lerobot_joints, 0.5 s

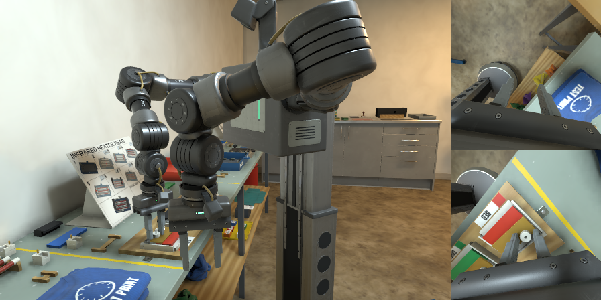R joints 96 -7 -127 96 -52 2 -97, 446 -2 56, 0 0 -100, 95 32 0, 29. L joints 105 52 -120 118 -70 0 45, 443 357 146, 0 0 -100, 94 -34 0, 48. Torso joints 835. Base. Camera 641 867 461, -44 -88 -18, -89 45 -2
{"right_j1.pos": 96.5, "right_j2.pos": -7.0, "right_j3.pos": -126.9, "right_j4.pos": 96.2, "right_j5.pos": -52.0, "right_j6.pos": 2.4, "right_j7.pos": -96.9, "right_grip.pos": 26, "left_j1.pos": 105.1, "left_j2.pos": 51.5, "left_j3.pos": -119.9, "left_j4.pos": 118.3, "left_j5.pos": -69.8, "left_j6.pos": 0.1, "left_j7.pos": 44.7, "left_grip.pos": 44, "t1.pos": 834.5, "forward.pos": 0.0, "left.pos": 0.0, "turn_left.pos": 0.0}

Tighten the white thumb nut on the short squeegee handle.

{"right_j1.pos": 96.8, "right_j2.pos": -7.1, "right_j3.pos": -127.3, "right_j4.pos": 96.2, "right_j5.pos": -51.4, "right_j6.pos": 2.8, "right_j7.pos": -145.2, "right_grip.pos": 13, "left_j1.pos": 105.2, "left_j2.pos": 51.5, "left_j3.pos": -119.9, "left_j4.pos": 118.4, "left_j5.pos": -69.9, "left_j6.pos": 0.2, "left_j7.pos": 44.8, "left_grip.pos": 44, "t1.pos": 833.8, "forward.pos": 0.0, "left.pos": 0.0, "turn_left.pos": 0.0}
